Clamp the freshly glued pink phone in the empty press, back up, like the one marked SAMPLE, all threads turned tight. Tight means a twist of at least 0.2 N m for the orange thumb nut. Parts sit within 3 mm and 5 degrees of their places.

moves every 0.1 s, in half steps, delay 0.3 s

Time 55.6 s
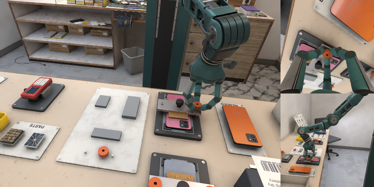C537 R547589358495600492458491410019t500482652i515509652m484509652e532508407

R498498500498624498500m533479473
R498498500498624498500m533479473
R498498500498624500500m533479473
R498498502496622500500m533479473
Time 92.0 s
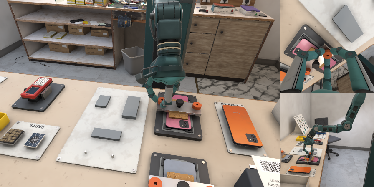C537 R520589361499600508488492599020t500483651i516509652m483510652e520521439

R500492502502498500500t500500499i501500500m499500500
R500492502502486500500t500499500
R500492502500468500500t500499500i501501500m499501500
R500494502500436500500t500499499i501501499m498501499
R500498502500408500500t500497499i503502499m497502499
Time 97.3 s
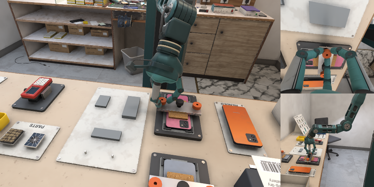C537 R520589362506600507568490573022t500480652i516509652m482510652e523520436

R500498500500622500500m533481475
R500498500500620500500
R500498500500620500500
R500498500500622500500
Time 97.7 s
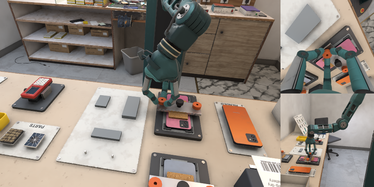C537 R520589362509600499599491487019t500482652i515509651m484509652e525515425

R500498498500622500500
R498498498500622498500
R498498498500622498500
R498498498500622498500
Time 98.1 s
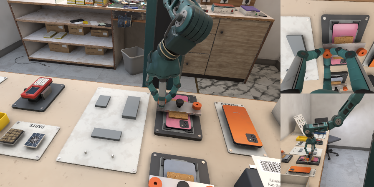C537 R520589362504600493555492417019t500482652i515509651m484509652e524509415

R498498498500622498500
R498498498498622500500
R498498500498622500500
R498498500498622500500
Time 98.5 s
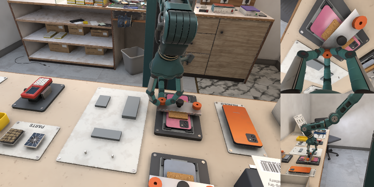C537 R520589362497600492475492404019t500482652i515509651m484509652e520506411

R498498500498624498500
R498498500496624498500
R498498500496622500500
R498498500498624500500
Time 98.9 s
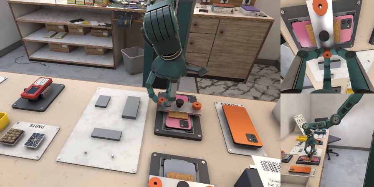C537 R520589362491600497411491456019t500482652i515509651m484509652e516511417

R496498500498624500500
R496498500496624500500
R498498502496622502500
R498498502496620502500
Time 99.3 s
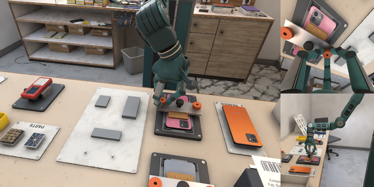C537 R520589361491600504404490528019t500482652i515509651m484509652e516517428

R498498502498616500500
R498498500496596500500
R498498500496570502500
R500498500498538502500
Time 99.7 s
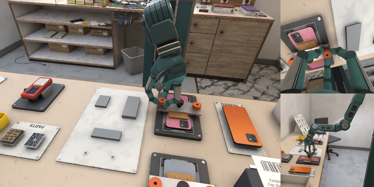C537 R520589361497599510465490593019t500482652i515509651m484509652e519520437

R500498500498516500500
hold
hold
hold
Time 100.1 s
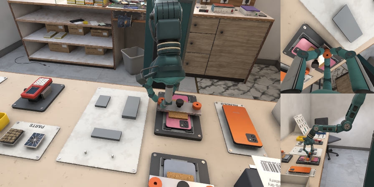C537 R520589361499600509488491599019t500482652i515509651m484509652e520521439

hold
R500496500
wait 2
R500494500t500516492i481489488m520488488
R500490500500498502500t500501499i498499499m502499499
R500490500500484500500t500499500i501500500m499500500
R500490500500464500500t500499500i501501500m499500500
R500492500502434500500t500499499i501501499m499501499
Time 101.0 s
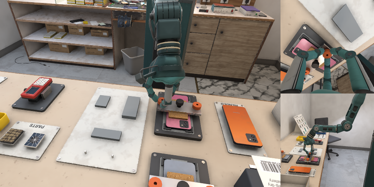C537 R520589361499600508488492599020t500481652i515509652m483510652e520521440

R500498502502406500500t500498499i501501499m499501499
R500502502500386500500t500495500i504502500m496502500
R500502500500378500500t500495501i504502501
R500500500500376500500t500497501i503502501
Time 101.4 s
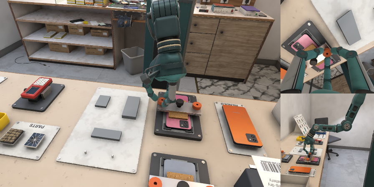C537 R520587362496600508457491590025t500479652i517510651m481511652e518520437

R500498500500374498500
R500500500500374498500
R500500500500374500500i501501500
R500500500502376500500
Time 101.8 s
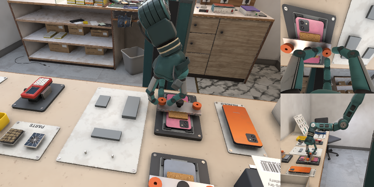C537 R520588362491600502404491527034t500474653i521512652m478513652e516517428

R500498500502376500500
R500498500502374500500
R500500502500374500500
R500500500500376500500
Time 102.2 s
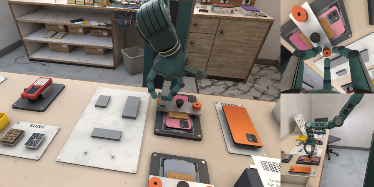C537 R520588362493600495418491443035t500474653i522513652m478513652e516510417

R500500500500376500500
R500498500502376500500
R500500500500376500500
R500500500500376502500
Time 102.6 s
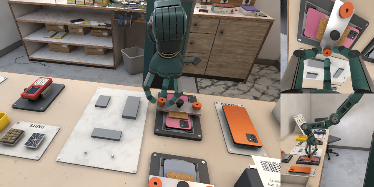C537 R520588362499600491492491401035t500474653i522513652m478513652e520507412

R500500500500374502500
R500498500500374502500
R500500500500376500500
R500502500500376500500
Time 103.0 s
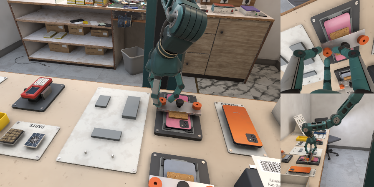C537 R520588361506600494571491430035t500474653i522513652m478513652e524511417

R500500500500374500500
R500500502500376500500
R500500502500376500500
R500500500498380500500
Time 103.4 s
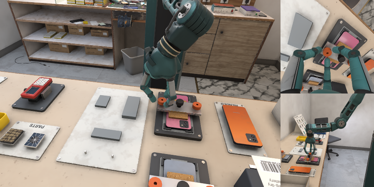C537 R520588361509600502597491521035t500474653i522513652m478513652e525517428

R500500500498384500500
R498500500498400500500
R498500498498424500500
R500500498498454500500
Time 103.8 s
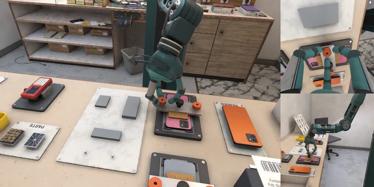C537 R520588362505600508548491587035t500474653i522513652m478513652e522520438

R500500500500478500500
hold
hold
hold
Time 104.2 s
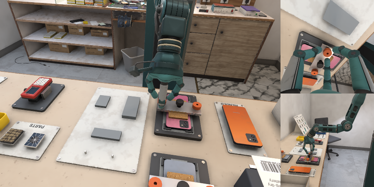C537 R520588361501600508512492599035t500474653i522513652m478513652e521521440

hold
hold
R500502502
hold
R500502502
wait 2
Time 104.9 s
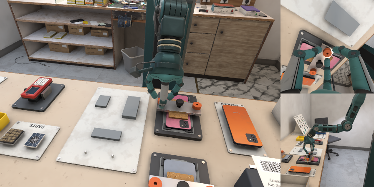C537 R520588361501600509512491599035t500474653i522513652m478513652e521521440

R500506500t500504500i498499500m503498500
R500508500500502500500t500505500i496498500m504498500
R500506498500508502500t500505500m504498500
R500502498500518502500t500505500i496498500m504498500
R498500500500538500500t500505500i496498500m504497500
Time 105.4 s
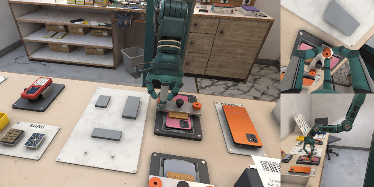C537 R520589362501600509513491599028t500478653i520512652m481511652e521521440

R498500502500560500500t500501500i496498500m500500499
R498502502500588500500t500506498i494497498m507496497
R500502502500608500500t500517491i482490489m520488488
R500500500500620500500t500527484i472484479m531482478
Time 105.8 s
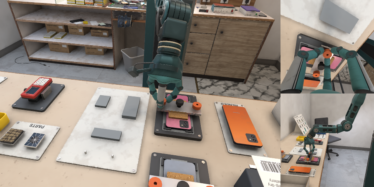C537 R520589361503600508537491593024t500480653i517510653m482511653e522521438

R500500500500622500500t500529482i469482475m534480474
R500498500500622500500i469482476
R500498500500622500500t500527484
R500498500500620500500
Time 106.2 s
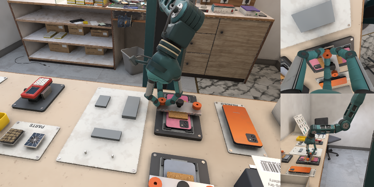C537 R520589362508600504592491539019t500483652i515509651m483510652e524518431

R500498500500620500500
R500498498500622500500
R500498498500622498500
R500498498500622498500
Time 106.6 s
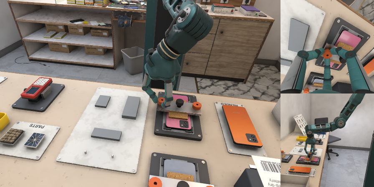C537 R520589362507600496590491457019t500483652i515509651m484510652e525512420

R500498498500622498500
R500498498500622498500
R498498498498622498500
R498498498498622498500
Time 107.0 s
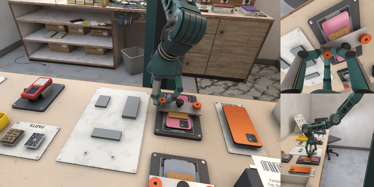C537 R520589362501600492527492404019t500483652i515509651m484509652e522507411

R498498498498624500500
R498498498498624500500
R498498498498622498500
R496498498496622498500
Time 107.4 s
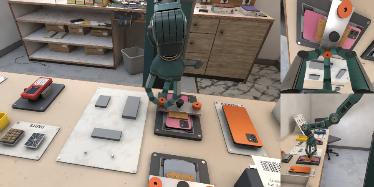C537 R520589362494600493446491416019t500483652i515509651m484509652e518508413

R496498498496624500500
R496498500496624500500m532480475
R496498500496624500500
R496498500498622500500
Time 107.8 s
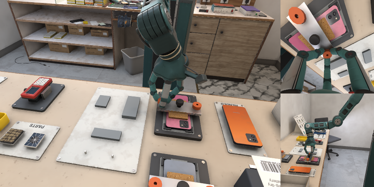C537 R520589362490600501401490496019t500483652i515509651m484509652e516514423

R496498500498622500500
R496498502498622502500
R496498502496616502500
R498498500496596502500
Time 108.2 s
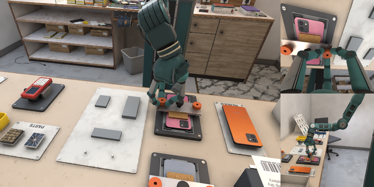C537 R520590361493599508424490565019t500482652i515509651m484509652e517519433

R498498500496570502500m532480475
R498498500498540502500m532480475
Rm532480475
Rm532480475
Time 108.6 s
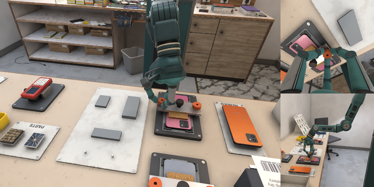C537 R520590361498600509481490598019t500483652i515509651m484509652e520521439

Rm532480475
Rt500522487i474485482m527483481
R500494500t500509496i489494495m511493495
R500492502500498500500t500499500i500500501m500500501
R500490500500486500500t500499500i501500500m499500500
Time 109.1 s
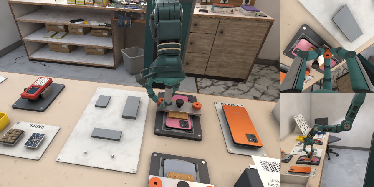C537 R520589361499600509488491599020t500482652i515509651m484509652e520521439

R500492500500468500500t500499499i501501499m499501499
R500494500500436500500t500499499i501501499m499501499
R500498502500408500500t500496499i504502499m497502499
R500498502500388498500t500495500i504503500m496502500
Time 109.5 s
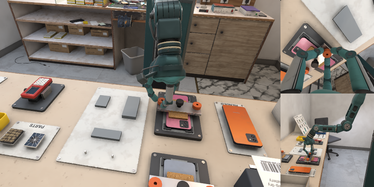C537 R520588361497600509478491597025t500480652i517510652m481511653e520521439

R500500500500380498500t500495500
R500500498500376500500t500498501i502501501
R500500498500374500500
R500500500500374500500
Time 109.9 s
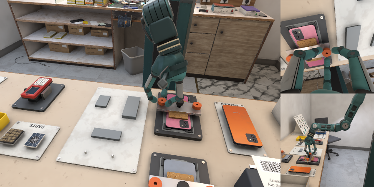C537 R520588362492600504413491549035t500474652i521512652m478513652e517519434

R500500500502376500500
R500500500502376500500
R500498500502374500500
R500498502502374500500
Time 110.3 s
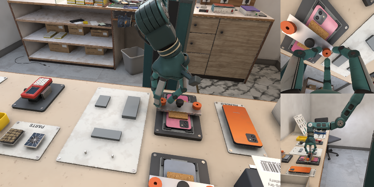C537 R520588362491600497407490465035t500474653i522513652m478513652e516514423

R500498500502376500500
R500500500502376498500
R500500500500374498500
R500500500500374500500
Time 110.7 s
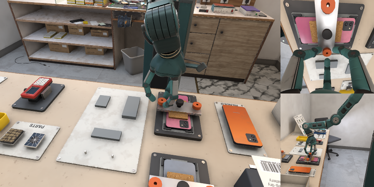C537 R520588362496600492458491410035t500474653i522513652m478513652e518508413

R500500500500376502500
R500498500500376502500
R500500502500376500500
R500500500500376500500
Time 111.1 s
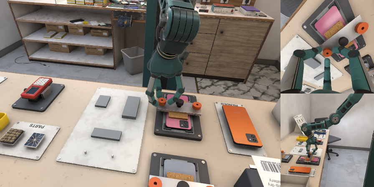C537 R520588361504600492543491410035t500474653i522513652m478513652e523508413

R500500500500374502500
R500500500500374502500
R500500500500376500500
R500500500500376500500
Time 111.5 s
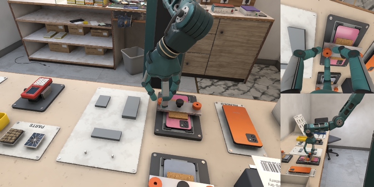C537 R520588361509600499599491486035t500474653i522513652m478513652e525514422

R500500500500376500500
R500500500500378500500
R500500500500382500500
R498500500498398500500
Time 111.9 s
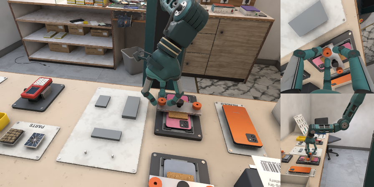C537 R520588361507600506581491558035t500474653i522513652m477513652e524519433

R498500500498422500500
R498500500498450500500
R500500500500476500500
hold
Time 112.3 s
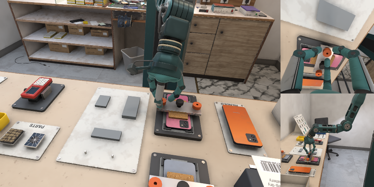C537 R520588361502600509523491597035t500474653i522513652m478513652e521521439

R500500500500500500500
hold
R500504502t500506500i496497500m504498500
R500508502
R500510502500504500500t500506500i495497500m504498500
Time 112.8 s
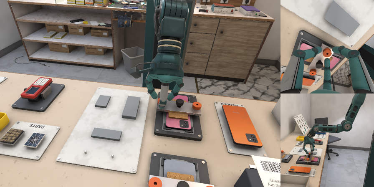C537 R520588361501600509512491599035t500474653i522513652m478513652e521521439

R500506500500512500500t500506500i495497500m504498500
R500502500500528500500t500500499i495497500m504498500
R500502500500548500500t500506497i493496497m506496497
R500502502500574500500t500516492i480489488m519489489
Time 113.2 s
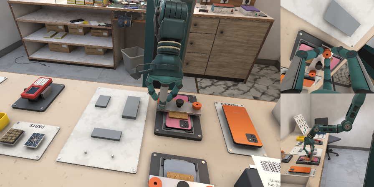C537 R520589361501600508514492599025t500480653i518510653m481511652e521521439

R500500500500600500500t500526485i470483477m530483478
R500500500500614500500t500528483i468481474m532481475
R500500500500622500500
R500498500500622500500t500527484
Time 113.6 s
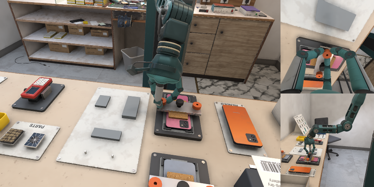C537 R520589362504600507551491585021t500481652i515509652m483510652e522520437

R500498500500622500500
R500498500500622500500
R500498498500622500500
R500498498500622500500
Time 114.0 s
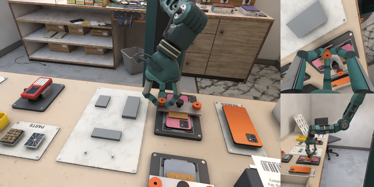C537 R520590362509600501598491519019t500482651i515509652m483510651e525516427

R500498498500620498500
R500498498500622498500
R500498498500622498500
R498498498500622498500
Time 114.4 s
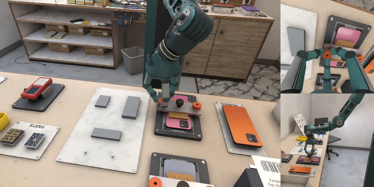C537 R520590362506600494579492439019t500482651i515509652m483510651e524510416

R498498498498622498500
R498498498498622500500
R498498498498622500500
R498498498498624498500
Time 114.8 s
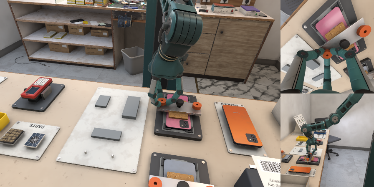C537 R520590362500600492506492401019t500482651i515509652m484509651e520506411

R498498498498624498500
R496498500498624498500
R496498500496622500500
R498498500496624500500
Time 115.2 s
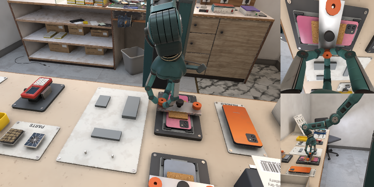C537 R520590362492600495422491438019t500482651i515509652m484509651e516510416

R498498500498624500500
R496498500498624500500
R496498500496622500500
R498498502496620502500
